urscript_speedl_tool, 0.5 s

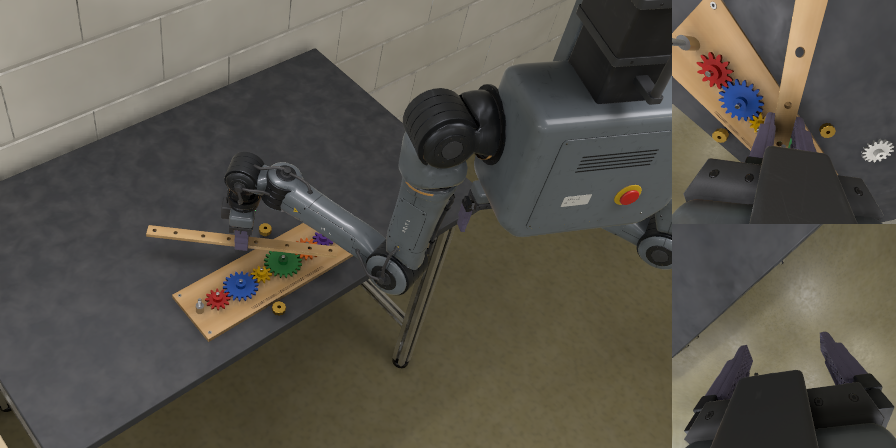R 498 1403 1243, 0 100 0, 97 0 23, 94. L -52 1413 1150, 0 100 0, 6 0 100, 25. Base. Camera 2342, 8 76 65, 99 -11 0

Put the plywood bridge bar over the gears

speedl(in_tool([0.000, 0.000, 0.000, 0.00, 0.00, 0.00]), a=5) # right
rq_move(0) # right
speedl(in_tool([-0.106, -0.027, 0.005, 0.01, 0.00, -1.10]), a=5) # left
rq_move(255) # left
set_base([0.000, 0.000, 0.000])
